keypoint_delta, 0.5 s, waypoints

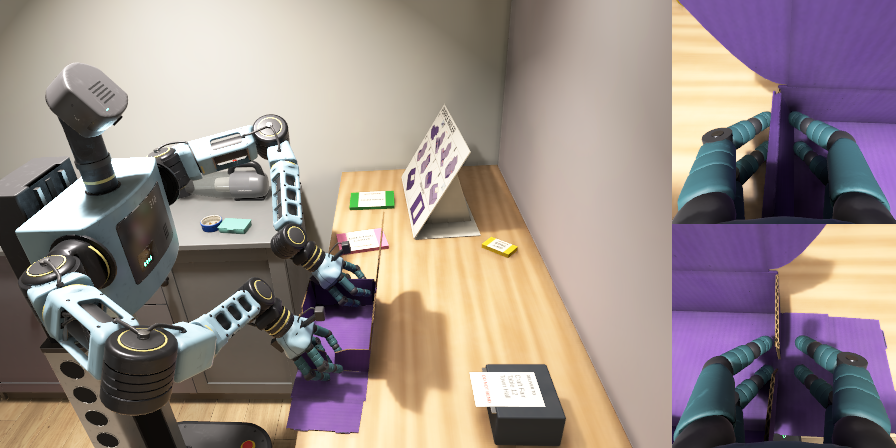R -78 761 731, 62 78 -5, -9 0 -100, 22, tips 19 -19 131, 19 19 131, -19 19 131, -19 -20 131. L -8 758 952, 71 70 -7, -10 1 -99, 13, tips 19 12 131, 19 -18 131, -19 -18 131, -19 19 131. Base. Camera 1643, -5 51 86, 100 9 0

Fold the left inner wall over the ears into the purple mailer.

R501501500500499506500499497t500499500i500500500m500500499r500500500 L499505499504498515500498489t500483491i500526488m500527488r500476490 B500500500
